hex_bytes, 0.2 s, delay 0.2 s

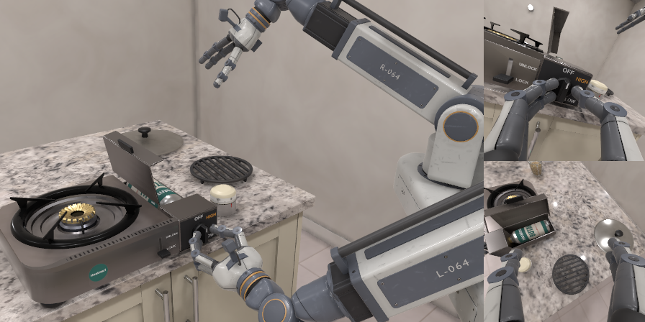R -68 228 1077, -66 74 -8, -26 -13 96, 126, tips 0 -75 146, 12 74 147, -12 74 147. L -58 489 744, -56 -8 83, 80 -32 51, 21, tips 0 19 145, 12 -17 146, -12 -20 146. Camera 1457, 1 40 92, 100 -2 0

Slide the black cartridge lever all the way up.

8017E083880A7E07910B280086680080079A80080079A80080F72F7CC84877B969CF2800800800800800800800826804
